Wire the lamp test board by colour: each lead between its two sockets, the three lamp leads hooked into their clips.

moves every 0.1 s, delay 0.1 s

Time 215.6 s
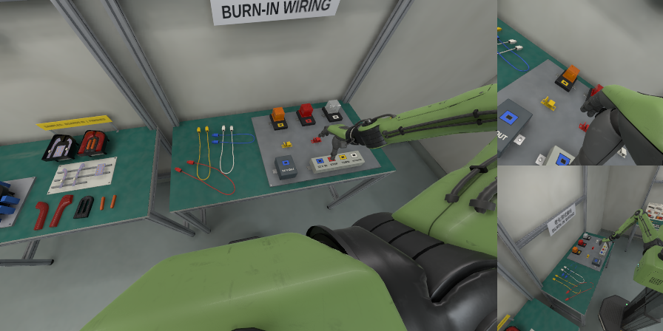C561 R579646350500600500481500598096t515488623i521606624m504606625r487607622e607538291

hold
Rm500498500
Ri498500500m500481499r500489501
Ri496500500m500456485r500458494
Ri495500500m502444462r502436467
Rm502457456r503448447
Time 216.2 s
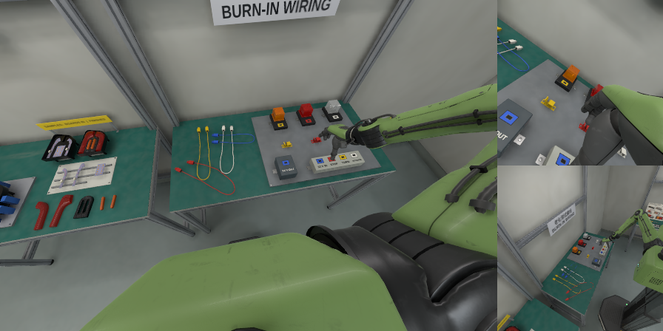C561 R579646350500600500481500598081t515488623i518606624m504563611r488565615e607538291

Ri498500500m502481467r502476456
Rr501496477
Rm500499493r500499493
Rt500501500i499499500m500500496r500500495
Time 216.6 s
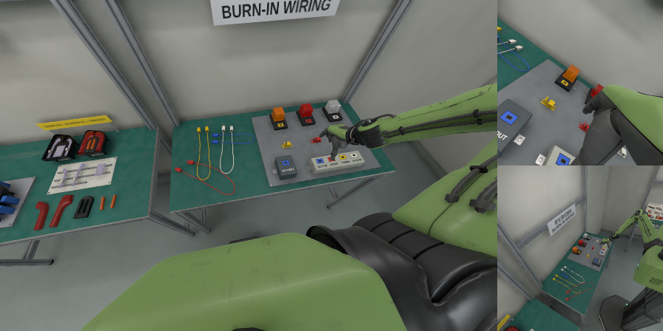C561 R579646350500600500481500598072t515488623i516605624m506544577r490540570e607538291

R509503498500503503500t500509501i499491501
R523508496500507508500t500512501i500489501
R534511494499511511500t500515501i500485501
R539512492499512512500t500513500i500487500
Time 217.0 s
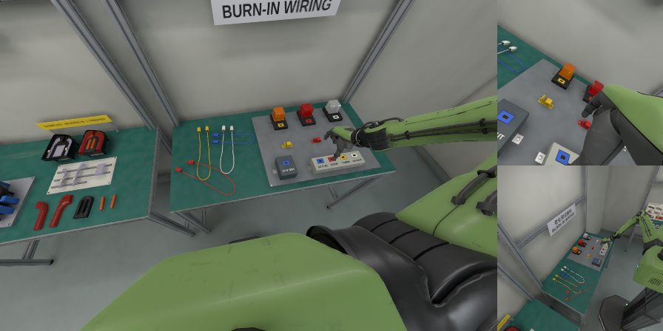C561 R585648349493600500488499599057t515497624i515595625m506544575r490540566e611541286

R539512491500512512500t500513500i500487500
R538513489501512512500t500514500i500488500
R538512488501512511500t500513500i500488500
R540513486501512511500t500511500i500489500
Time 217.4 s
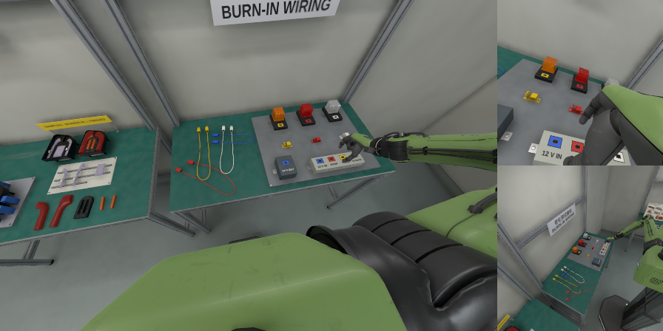C561 R602654344475597503507499600030t515516624i515577625m506544575r490540566e619554270

R542512485501512511500t500508500i500495500
R543512483502513511500t500501500i500496500
R543511482502513511500t500502500
R543510479502513510500t500503499i500494499m500500499r500500499
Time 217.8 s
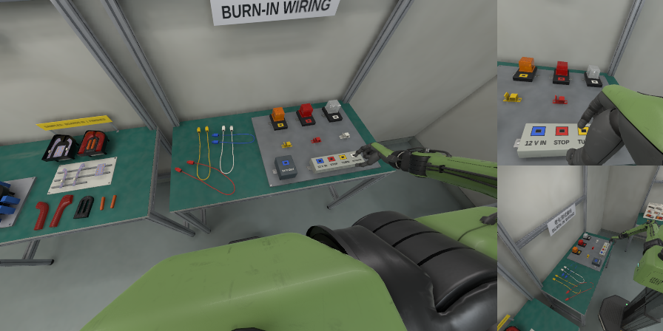C561 R619658338461591511525499597021t515522624i515571625m506544575r490540566e622565258

R533507483501509507500t501516496i502483496m500500497r500500497
R516504492501505503500t500505499i500495499m500500499r500500499
Rt501512497i501489497m500500498r500500498
R499500501500500500500t499492502i498510502m500500502r500500502
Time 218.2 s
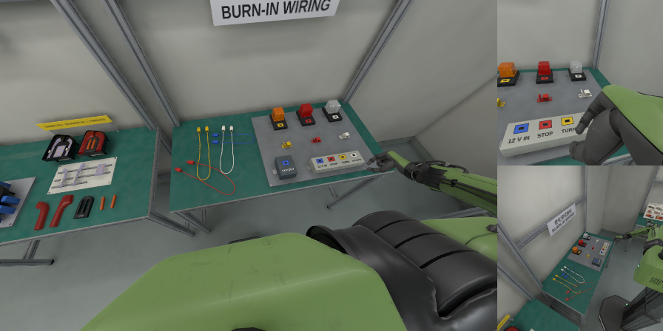C561 R627660334456588516534499594006t516531622i516561623m506544573r490540565e621570253

Ri499509502
hold
hold
B496500504
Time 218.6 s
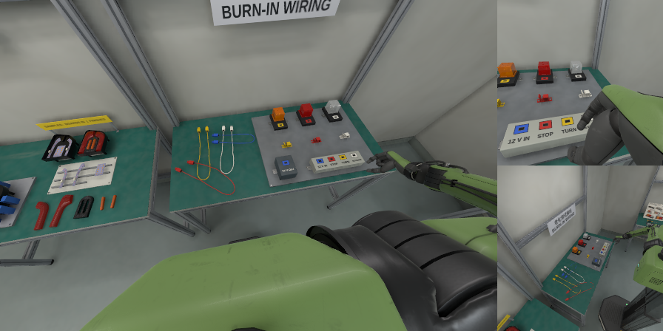C561 R627660334456588516533500594017t515524624i515570625m506544574r490540566e621570253

B487500515
B473499531
R498498498 B460498547
R498498498 B449497559
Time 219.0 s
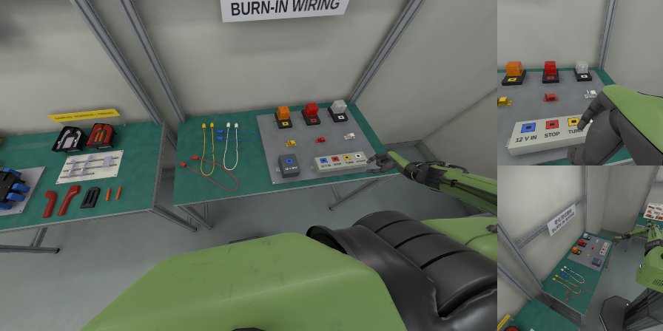C561 R627660333456588516533500594018t515524624i515570625m506544574r490540566e622570252

B441497566
B436496572
R500500500 B433495576
B434495576
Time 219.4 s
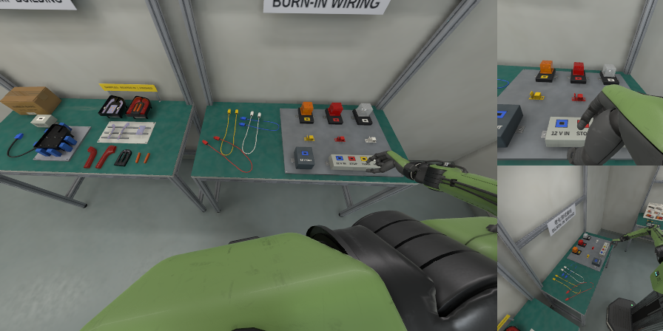C561 R627660334456588516533500594018t515524624i515570625m506544574r490540566e622570254

B438496570
B446497561
R501501501 B455498551
B467498538
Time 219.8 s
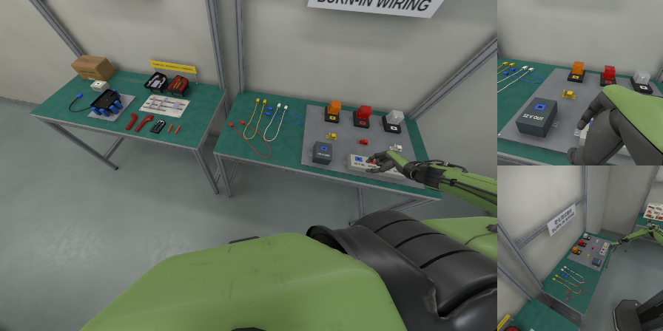C561 R627660335456588516533499594018t515524624i515570625m506544574r490540566e622570254

R501501502 B480499523
R501501501 B494499509
B507499504
B519499511
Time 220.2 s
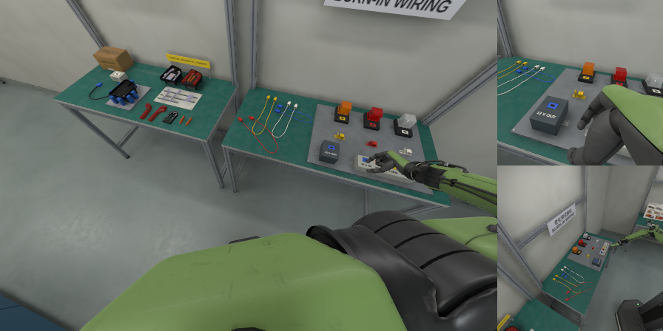C561 R627660334456588516533499594018t515524624i515570625m506544574r490540566e621570254

B530500522
B540501532
B548501538
R498500503 B556502540
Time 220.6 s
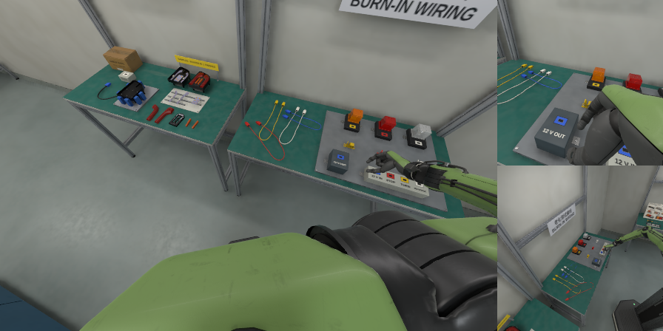C561 R627660334456588516533499594018t515524624i515570625m506544574r490540566e621570254

B563502545
R499500501 B568503548
B570503550
R498500502 B572504551
